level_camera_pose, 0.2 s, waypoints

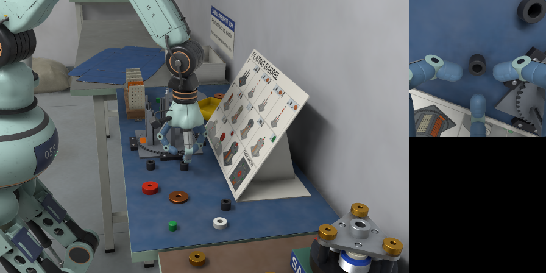R -35 518 984, 0 100 0, -20 0 98, 37, tips 0 -26 133, 23 13 133, -23 14 133. Base. Camera 556, 1 43 90, 100 -3 0
R491629496500600500480500598037t500500500i500500500m500500500 B500500500

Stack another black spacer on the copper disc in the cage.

R491632496501600500479501598037
